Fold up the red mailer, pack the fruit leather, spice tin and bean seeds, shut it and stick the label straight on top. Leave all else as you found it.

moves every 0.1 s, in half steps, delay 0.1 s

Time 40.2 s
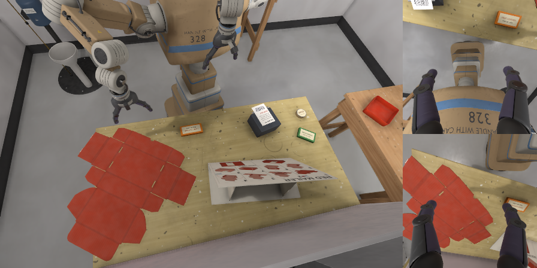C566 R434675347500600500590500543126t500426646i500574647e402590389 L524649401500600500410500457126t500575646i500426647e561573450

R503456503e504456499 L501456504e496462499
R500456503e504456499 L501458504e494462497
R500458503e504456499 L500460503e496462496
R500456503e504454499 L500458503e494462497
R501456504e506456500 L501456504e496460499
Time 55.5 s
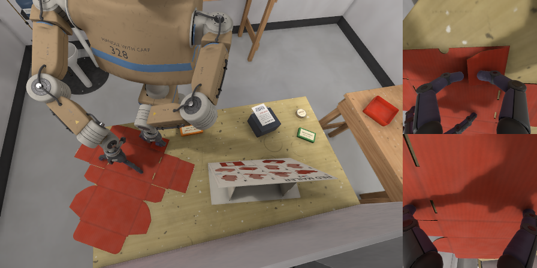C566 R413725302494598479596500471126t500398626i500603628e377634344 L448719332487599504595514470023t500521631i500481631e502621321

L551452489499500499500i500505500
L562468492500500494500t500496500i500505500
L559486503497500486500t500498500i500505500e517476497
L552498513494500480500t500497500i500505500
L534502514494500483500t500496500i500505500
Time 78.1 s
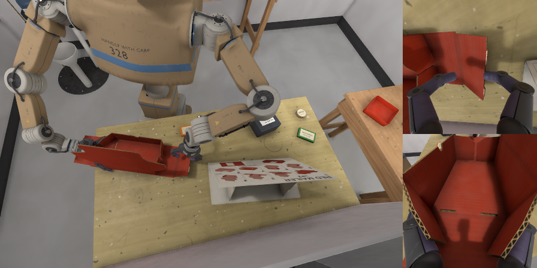C566 R402720317588547498497502400126t500414638i500581640e340649364 L488710310479597492597520487045t500531629i500469631e549616328

hold
Lt500495502
hold
Lt500498503
Lt500499503
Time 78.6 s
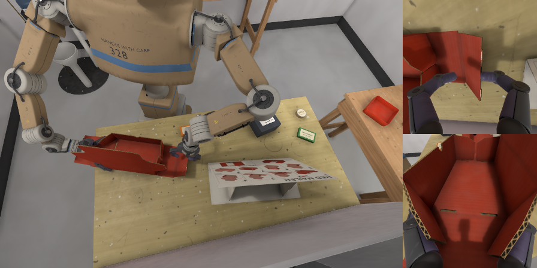C566 R402720317588547498497503400126t500414638i500581640e340649364 L488709310479597492597520487041t500526628i500469631e549615327

L494504508500498503500t500500503
Rt500529509i500456508 L503510517500496503500t500500503
R510498501493496501500 L514520526500494503500t500499503
R507498501 L527530533500492503500t500498502e525518517
R504498501496496501500 L529538530e522520517
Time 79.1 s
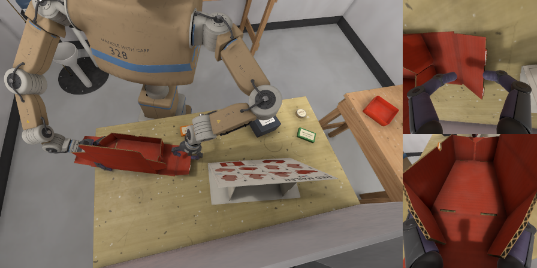C566 R403720318588547499498502400126t500413638i500580641e340648363 L490712313479597491597520490046t500532632i500469631e551617329

R500498503496496501500 L525544517501496501500
R496498501496496501500 L510540507
L482524504499500504500
R494500503497496500500 L458506505499502510500t500500499
L442490507500502517500t500499499
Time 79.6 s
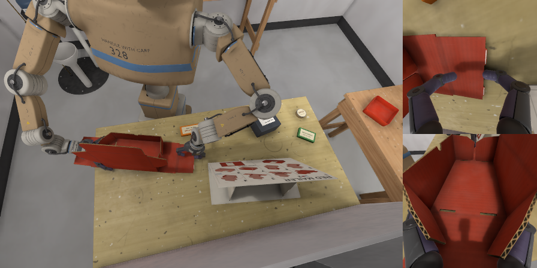C566 R402720318588547502502501400126t500413637i500579641e342647361 L492721316477597491597522492047t500533633i500469631e554622331

R504498504 L438472505500502523500
Rt500532511i500453508 L441450502497502525500t500488498
L442430501496502527500t500480497
L439420501494504525500t500472496e510474501
L432420502494504523500t500466495e499472493
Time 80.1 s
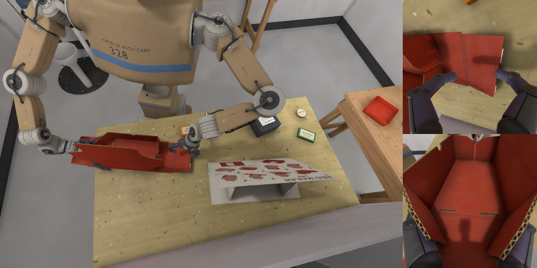C566 R399720318588547502502502400126t500413637i500579641e342647361 L482710316463592490593536491068t500554635i500469631e556621332

L424428502496504524500t500466494e489478489
R524498502494494500500 L425444504497506523500t500480497e483492489
L432442502496504518500t500496500
R503498503 L429450505494502517500t500503502
L424464505494502517500t500510501
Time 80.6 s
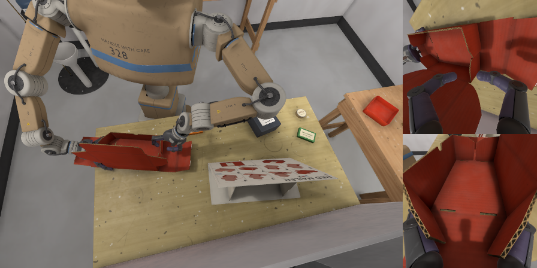C566 R402720318588547504504502400126t500413638i500579641e343647360 L464693316449585488586550486035t500521630i500469631e552615329

L424480505496504516500t500510500
L434500504497504514500
L450508504497502511500
hold
L497498503
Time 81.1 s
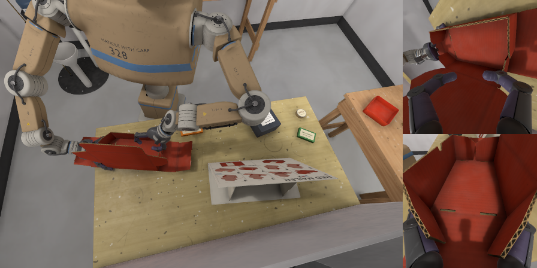C566 R402720318588547504504501400126t500413638i500579641e343647360 L447691317439578487579559483045t500531630i500469631e543619325

hold
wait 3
L503498503
L504498501
hold
hold
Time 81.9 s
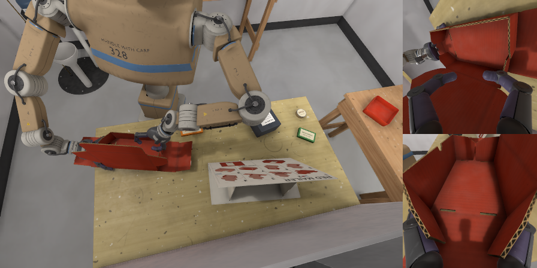C566 R402720318588547504504501400126t500413638i500579641e343647360 L447691317439578486579559483045t500531630i500469631e543620325

L500498503
Lt500497500i500505500
L510498501t500490500i500512500
L523500503501500501500t500493500
L544500502t500495500i500505500
L565502500i500503500e561492530
L583506499t500499500e573492543
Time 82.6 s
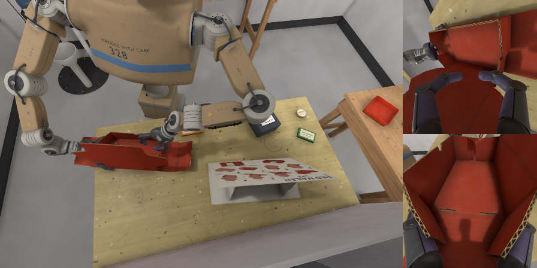C566 R402720318588547504504501400126t500413638i500579641e344647360 L452692317439578487579559483027t500523630i500479631e548620328

L593510498500500503500t500498500e580494556
L596516501501500501500t500500499i500502499
L598522502503500500500t500496498i500507497
L598530502503500500500t500499499i500502499
L592534502503500500500t500496499i500505498
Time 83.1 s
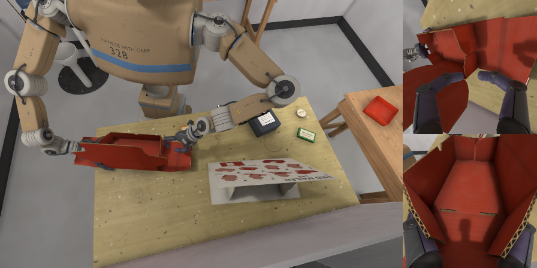C566 R402720318588547504504501400126t500413638i500579641e344647360 L476696316438577487578560484022t500521629i500482630e568619342

L578540502503500500500t500500501i500497502
L561548502504500499500t500500501
L534554500504500499500i500496502
L510552499
L486536500
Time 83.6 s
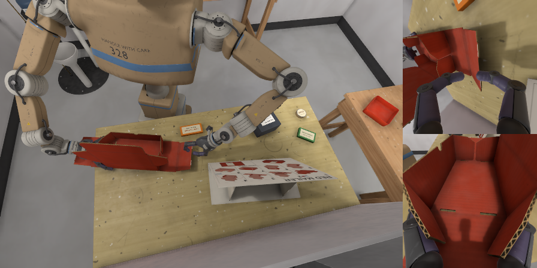C566 R402720318588547504504501400126t500413638i500579641e344647360 L495708316438578490578561486021t500520630i500482630e575621352

L467516501500498500500
L467504501e479508476
L475498500
L484496501
hold
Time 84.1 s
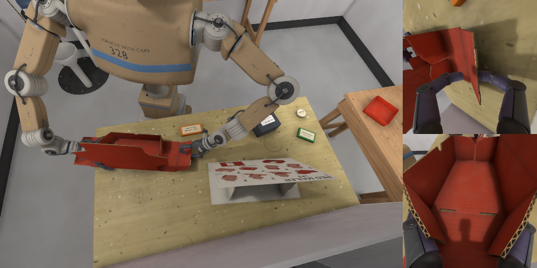C566 R402720318588547504504501400126t500413638i500579641e344647360 L489713316438578490578561486022t500520630i500481631e571625347

hold
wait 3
L497498503t500499500
hold
hold
L499496501
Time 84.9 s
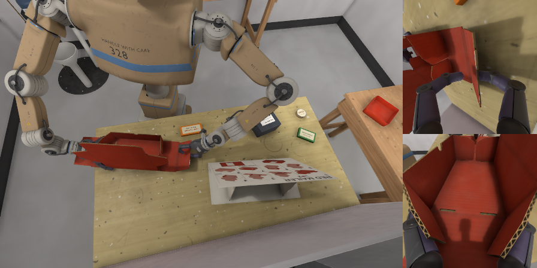C566 R402720318588547504504501400126t500413638i500579641e344647360 L488714316438578490578561487021t500519630i500481631e570625347

hold
Li500505500
hold
Li500505500
Li500505500
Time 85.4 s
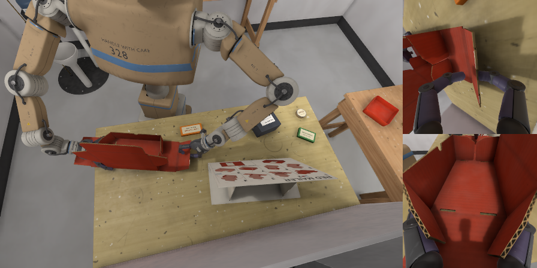C566 R402720318588547504504501400126t500413638i500579641e344647360 L488713316438578490578561487018t500519630i500485631e570625346

Li500505500
Li500505500
Li500505500
Li500505500
Lt500499500i500503500
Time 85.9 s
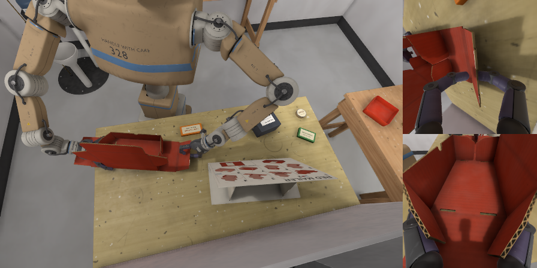C566 R402720318588547504504501400126t500413638i500579641e344647360 L488713316438578490578561487011t500519630i500492631e570625346

Lt500497499i500502498
Lt500494498i500505496
Lt500492496i500509493
hold
Lt500493498i500509496
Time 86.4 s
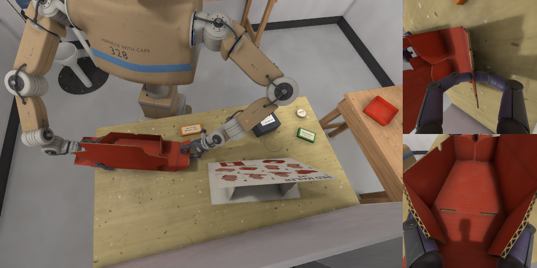C566 R402720318588547504504501400126t500413638i500579641e344647360 L488713316438578490578561487000t500514628i500497628e570625346

hold
hold
Lt500493497i500511494
hold
L499496501500500497500t500492496
hold
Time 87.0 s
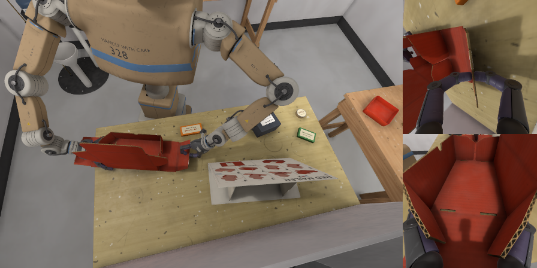C566 R402720318588547504504501400126t500413638i500579641e344647360 L488713316438578490578561487000t500513629i500497629e570625347

L497496503
hold
hold
L499494501500500497500
L497488503500500494500
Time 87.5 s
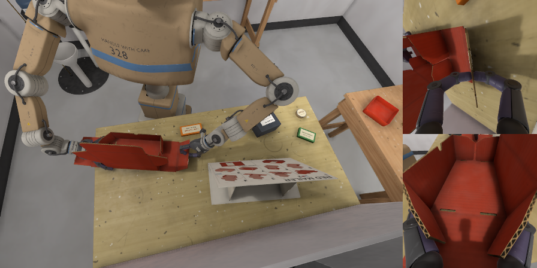C566 R402720318588547504504501400126t500413638i500579641e344647360 L488713316438578490579560487000t500512629i500497630e570625346

L489470503499498490500
L480450503499498482500
L472442503500496475500
L463442503499496470500
L456446504497496466500
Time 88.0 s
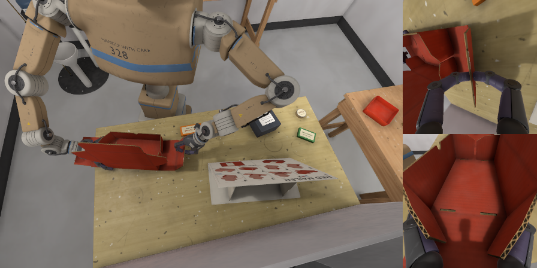C566 R402720318588547504504501400126t500413638i500579641e344647360 L484703316451587489587548489000t500512629i500497630e567620341

L450452504497496463500e383444413
L446460502499494462500t500493496i500512491e359440417
L445466504499494462500e342444434
L443472505497494463500e336450456
L443478505497494463500e339452476
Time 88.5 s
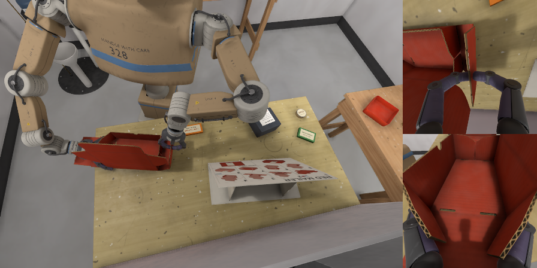C566 R402720318588546504504501400126t500413638i500579641e344647360 L472693316482597485598517492000t500512630i500497630e537606322

L445484507500494463500e340454497
L446488505499494465500e346462514
L458492505499496473500e384474522
L472494505499496482500e418484522
L487496504e457494514
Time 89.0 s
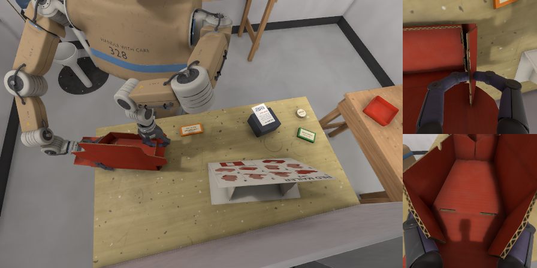C566 R402720318588546504504501400126t500413638i500579641e344647360 L460691317512598484599487497000t500513630i500497630e498595322

hold
L500498503500500500500
hold
hold
L503498503500500503500t500495497i500510493
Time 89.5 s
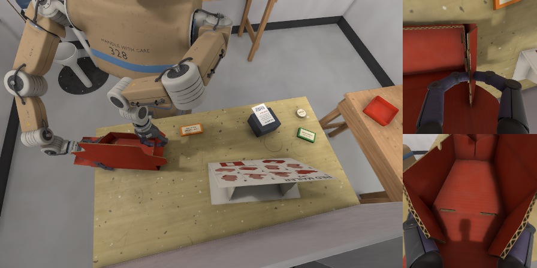C566 R402720318588547504504501400126t500413638i500579641e343647360 L459690317515597484599484498000t500513630i500497630e492594324

L506498503500500506500t500498499i500504497e510492499
L510498501500500508500t500501500i500499500e527492493
L513498502501502513500t500503500i500497500e538496490
L516498502500504517500t500505500i500495500
L518498502500504520500t500515500i500480499
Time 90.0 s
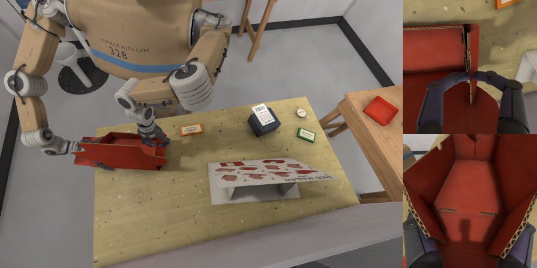C566 R402720318588547504504501400126t500413638i500579641e344647360 L460691317508598484600491496003t500515630i500495630e497593323

L518498502500504523500t500525503i500474500
L518498502501504527500t500524503i500479500
L518498502500506537500t500510503
L518498502500508548500
L520498503500510554500t500496501
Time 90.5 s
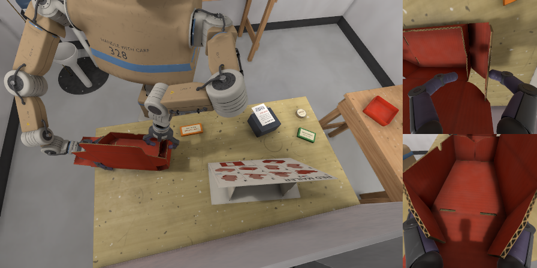C566 R402720318588547504504502400126t500413638i500579641e344647360 L463691317481597484598518492054t500541634i500470630e519595320

L521498502498510552500t500496501
L528500500498508549500t500496500
L544502499497506542500
L565506498497506528500e603530579
L585510498498504516500
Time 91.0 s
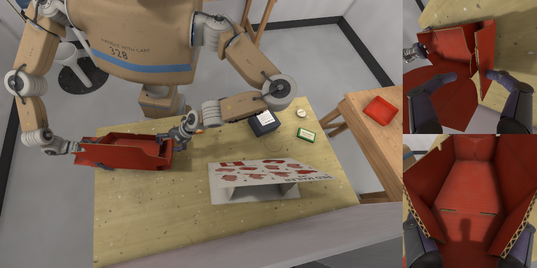C566 R402720318588547504504501400126t500413638i500579641e343647360 L471691317442580486581556485049t500535634i500469630e559611333

L593518498t500497496
L596532498500500503500t500496496
L591548498t500497497
L575560499
L547568499
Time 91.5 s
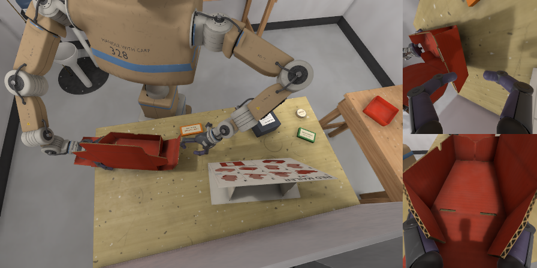C566 R402720318588547504504501400126t500413638i500579641e344647360 L495700316437577486578561484046t500532630i500469630e576614352

L514564500500500500500
L476542504500502508500e478524472
L445514507500504517500
L425494507500504523500
L417486506501504524500
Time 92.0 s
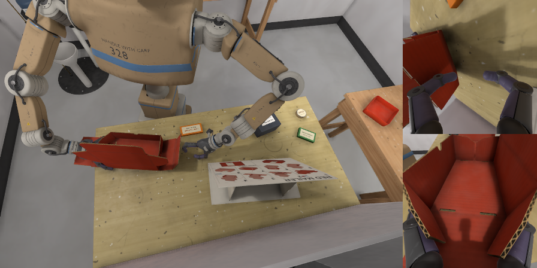C566 R402720318588547504504501400126t500413638i500579641e344647360 L492711316431571488572567482045t500532630i500469630e574621349

L415486508500504523500
L414486506500504520500
L418482505500502514500i500499501
L421476505499502510500e462514467
L428470507494500500500
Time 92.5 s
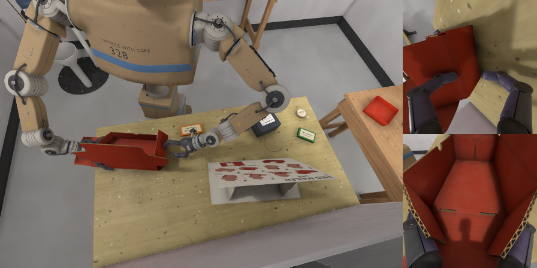C566 R402720318588547504504501400126t500413638i500579641e344647360 L469707317419558491558579480045t500532630i500470630e565628343

L433468507490498490500
L445478507487494482500
L460492505485492473500
L476504504486490466500i500497502
L486512503486488463500
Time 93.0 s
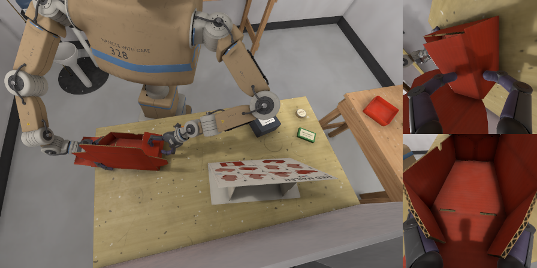C566 R402720318588547504504502400126t500413638i500579641e343647360 L455703318429568482570567475045t500532630i500470630e556628334

L493520499482486465500i500498501
L494524497478486466500e418500463
L496530496476484467500t500499500i500503499e407506465
L499534493475484469500t500498500i500506499
L500538492475484469500
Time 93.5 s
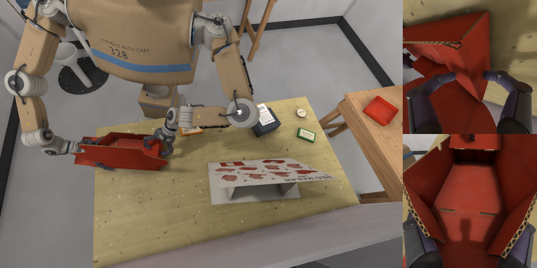C566 R402720318588547504504502400126t500413638i500579641e344647360 L454709317455580461589539476047t500531630i500468630e538627325

L499534490476484473500t500501500i500501500
L500524494482486481500i500499500
L500514497487490487500
L503508500i500499500
Li500500501
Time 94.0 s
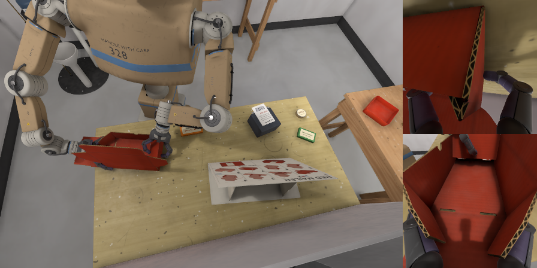C566 R402720318588547504504502400126t500413638i500579641e344647360 L453716314474578444596519482046t500532630i500469630e517637325

hold
hold
Rt500523509i500465508 Lt500496500i500501500
Rt500508504i500488505 L503498500i500501500
Rt500499499i500501500 L506498500t500496500
Rt500497498i500503500 L507498501t500496499i500507498
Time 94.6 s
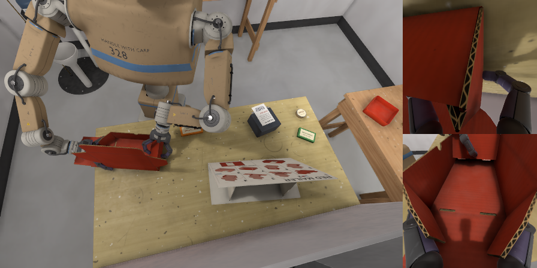C566 R402720318588547504504502400126t500412637i500580641e344647360 L454716314474579444597519482045t500529630i500468631e516638325

Rt500496497i500505500 L507498501499500499500t500489495i500519492
Rt500506504i500501500 L507496501t500483492i500530485
Rt500509506i500494502 L507496501t500483491i500527485
Rt500510506i500492503 L507496501499500501500t500481492i500523489
L506496503499500501500t500482493i500518492
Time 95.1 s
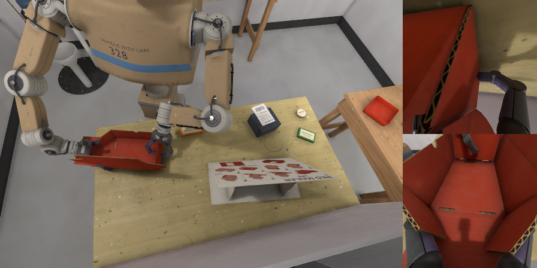C566 R401721318588547504504501400126t500410636i500583640e343647360 L456717313475578443597518482018t500520626i500485625e518638325

L504496501t500483494i500516493
L503496503499498499500t500483493i500518492
L503494503t500483492i500519490e491502503
L501494504499496499500t500483491i500520489
L501494501497496497500t500482490i500521487
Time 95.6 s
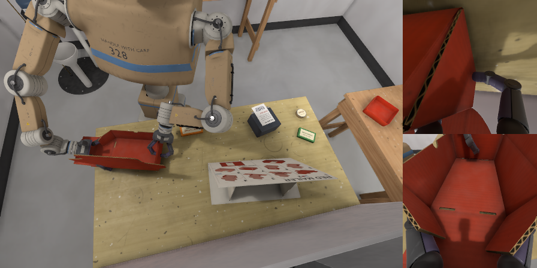C566 R401720318588547504504500400126t500411637i500583640e343647360 L458716313477578442597516483005t500511628i500489628e518638325

Ri500494503 L500496503497496494500t500482489i500523486
L499496504500496494500i500523484e476520513
Rt500507504i500493503 L493496510501494496500t500483487e445486495
L497494506500494494500e417448484
L500492500497494494500e425448487
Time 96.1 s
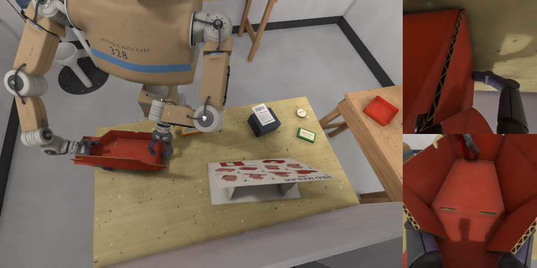C566 R401720318588547504504501400126t500411637i500583640e343647360 L458717314484579441599511487004t500510629i500489629e511642327

L501494499497494494500e451470495
Rt500509505i500492504
Ri500490505
hold
hold
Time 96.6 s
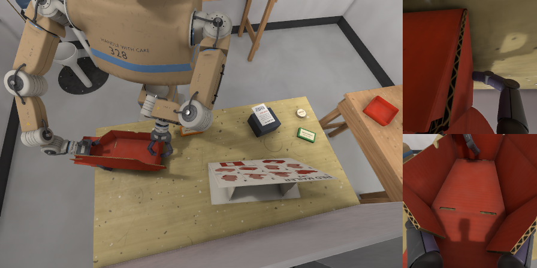C566 R401720318588547504504500400126t500411637i500583640e343647360 L458716313488578439599507490004t500510630i500489629e500635326

Rt500507504i500494503 Li500521486
Rt500505503i500496502 L500498503500502503500t500487490i500516491e504486493
Ri500497502 L500502503501504507500t500489492i500513493e517484492
Rt500504502i500498501 L499506501501506510500t500490493i500510495
Rt500503502i500498501 L500508500500508511500t500491494i500508496
Ri500499501 L501510501500508511500t500492495i500507497
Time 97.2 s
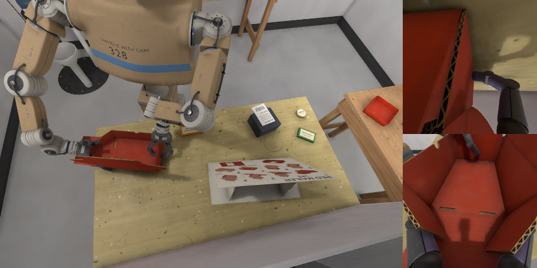C566 R401721318588547504504501400126t500411637i500584640e343647360 L458718312484578440599510487004t500510629i500489629e503633324

Ri500498501 L500514503501508510500t500493496i500507498
Ri500497502 L500518503503506509500t500494497i500507498
Ri500497502 L500520503t500495499i500508497e507490496
Ri500498501 L500522503i500508498e507508501
Ri500499501 L500522503e503512503
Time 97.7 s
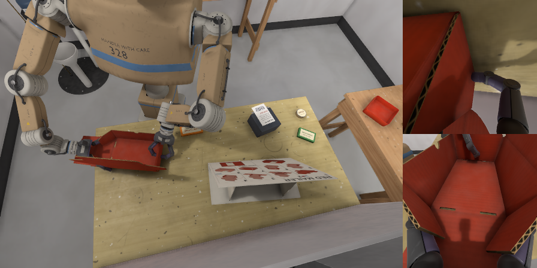C566 R401720318588547504504501400126t500411637i500585640e344647360 L458719312475577441597518482006t500510627i500487627e509628322

Ri500499500 L500520503t500495499i500507499e503512503
hold
hold
Ri500499500
Ri500498501
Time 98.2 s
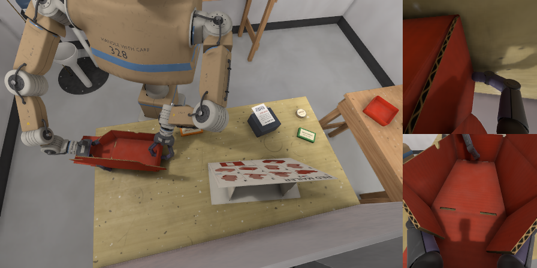C566 R401720319588547504504501400126t500411637i500585639e344647360 L458721312475577442597518482006t500511628i500488627e512630322

Rt500504502i500495503 Lt500493498i500509498
Ri500492505 Lt500487494i500517492
Rt500505503i500491505 Lt500483489i500524485
Rt500504502i500493503
Rt500504502i500496502 Lt500483489e497508503
Ri500498501
Rt500504502 Le500508503
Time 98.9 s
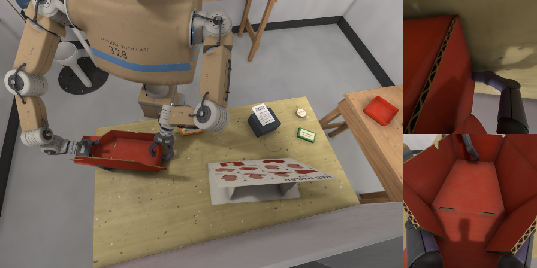C566 R401720318588547503504501400126t500411637i500584640e344647360 L458721312476578442597517483006t500510628i500488627e513631322

Rt500505503i500494503
Rt500506503i500491504 L500514506
Rt500507504i500489505
hold
Rt500508504i500489505
hold
Ri500491504
hold
Rt500508505i500488505 Lt500484490i500522487
Rt500509505i500487506 Lt500487493i500518491
L500516506t500489495i500515494
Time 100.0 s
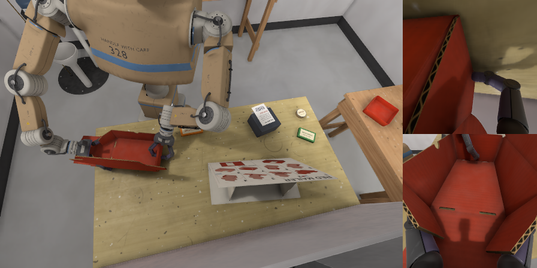C566 R401720318588547503504501400126t500411637i500582641e344647360 L458721312476577442597517483006t500510628i500488627e514632323

Rt500508505i500490505 Lt500491496i500512496
Rt500507504i500492504 L500518506t500492497i500511497
Rt500505503i500495503 Lt500493497i500509497
Rt500504502i500497502 L501520504t500493498i500509498
Ri500498501 L501522504t500494498i500508498
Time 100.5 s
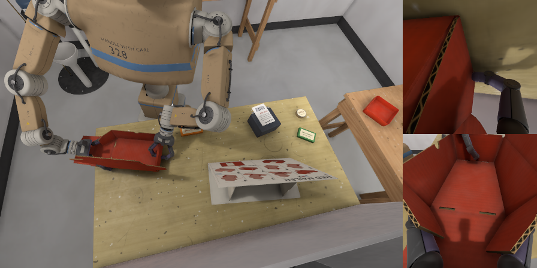C566 R401720318588547503504501400126t500411637i500583641e344647360 L458721312475577442597518483006t500511628i500488627e514632323

Rt500503502i500498501 Li500507499
Ri500499501
Ri500499501
Ri500499500 Lt500495499
Ri500499500
Rt500502501 Lt500493498i500509498
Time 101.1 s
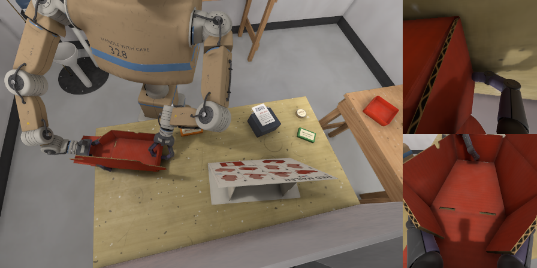C566 R401720318588547504504501400126t500411637i500585640e344647360 L458721312476578442597518483006t500511628i500488627e514632323

Rt500501500i500500501 Lt500487493i500517492
R508496503499504501500t500499499i500501500 L501516504t500483489i500524486
R513496504499508501500t500497498i500503498 L501514504t500482489
R511494506499510501500t500495496i500505496 L499510504
R501490507500510503500t500487487i500517488 L499508504
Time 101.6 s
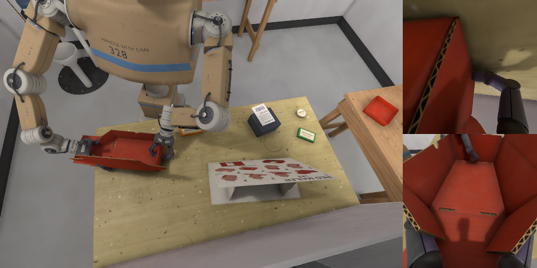C566 R402720319588547501501500400126t500409636i500587638e341648362 L458722312476578442597517483006t500510628i500488627e514632323

R487486507500508506500t500487487i500518487 L499508504i500524485
R465482507500506508500t500489489i500516488
R446480505500502511500t500493493i500509492 L499506504
R442480504500500511500t500496497i500504496
R450482504500500508500t500499499i500496503
